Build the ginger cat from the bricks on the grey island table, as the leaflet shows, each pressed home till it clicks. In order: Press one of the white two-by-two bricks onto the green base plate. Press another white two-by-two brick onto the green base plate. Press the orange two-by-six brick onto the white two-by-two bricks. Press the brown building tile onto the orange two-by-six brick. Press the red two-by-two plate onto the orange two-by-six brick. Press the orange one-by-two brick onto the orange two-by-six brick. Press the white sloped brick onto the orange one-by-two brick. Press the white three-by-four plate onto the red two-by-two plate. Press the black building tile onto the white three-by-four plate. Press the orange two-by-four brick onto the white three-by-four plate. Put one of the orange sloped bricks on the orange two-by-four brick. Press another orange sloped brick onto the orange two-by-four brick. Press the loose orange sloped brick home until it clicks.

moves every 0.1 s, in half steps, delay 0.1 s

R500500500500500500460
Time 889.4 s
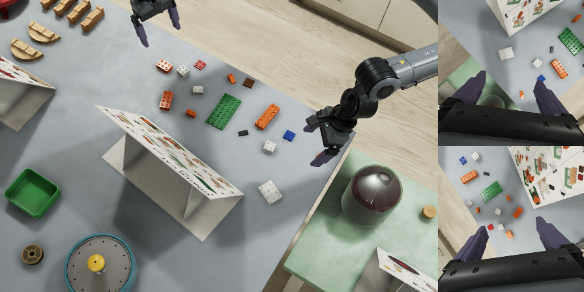C563 R459794483518595476419500441094e442727575 L562815407463593493489503599094e653750445

R504514505498508499460
R510536512494522495460
R512552517492532494500
R512554519490534495500
R512554519489536497470
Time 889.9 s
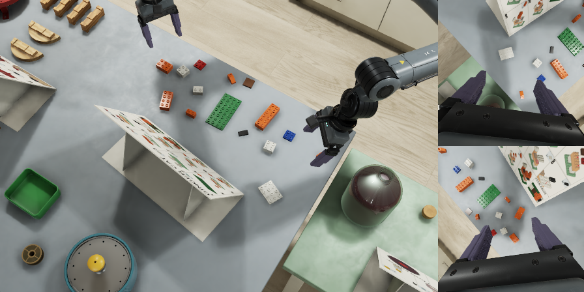C563 R461802486516593468410501457071e439733580 L562815407463593493490503599094e653750445

R512556519489536497500
R513556521489534497500
R513554521489534497500
R512556519489536499500e494524521
R510556520489536499500
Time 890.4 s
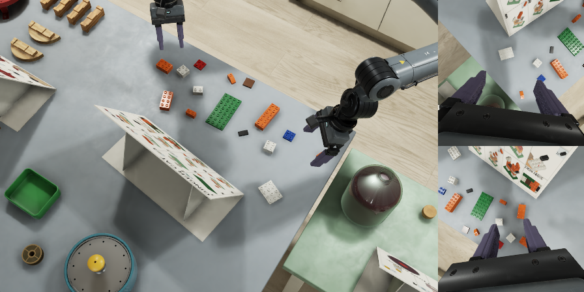C563 R465818492505589455401500490048e435744591 L562815407463593493490503599094e653750445

R510554520489534499500
R511556522490534501500
R511556522490534503500
R509554522489534504500
R508554520489536504500
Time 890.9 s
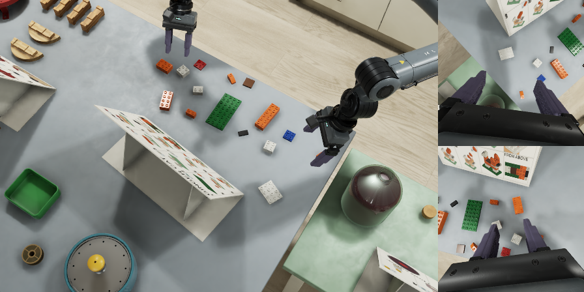C563 R467832497489585448402500520048e433751591 L562815407464593493489503599094e653750445

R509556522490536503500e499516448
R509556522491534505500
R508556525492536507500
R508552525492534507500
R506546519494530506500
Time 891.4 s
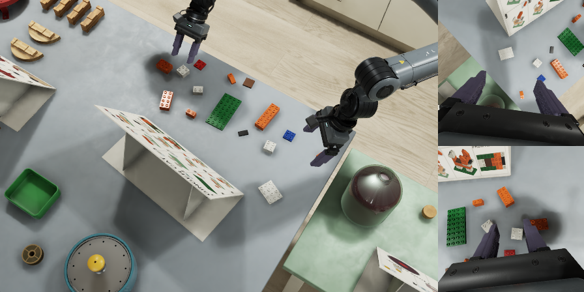C563 R470849504465578448417500555048e434757575 L562815407464593493489503599094e653750445

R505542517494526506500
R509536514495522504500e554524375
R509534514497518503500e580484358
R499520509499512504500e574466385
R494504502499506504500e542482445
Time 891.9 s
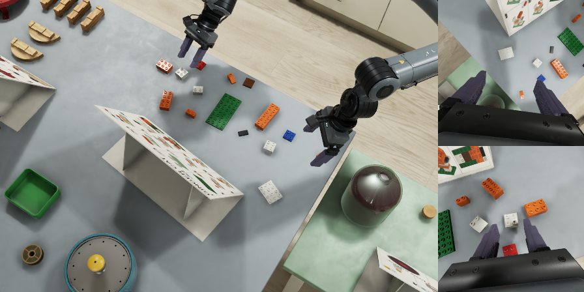C563 R473860509453574452429501571048e447762541 L562815407464593493489503599094e653750445

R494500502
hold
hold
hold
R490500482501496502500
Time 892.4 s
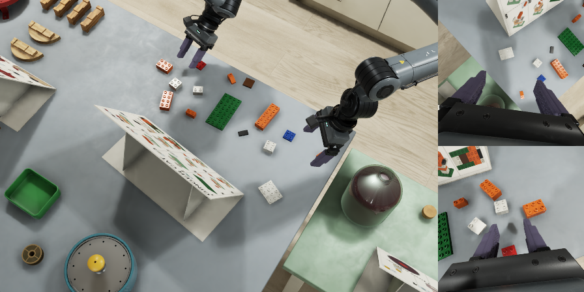C563 R472860509451573452431500572048e452760535 L562815407463593493489503599094e653750445

R480500462499492502500
R475498453497490503500e459486563
R478498455496488501500e456490568
R482498462498490501500e464498561
R487496471498494501500e475508549
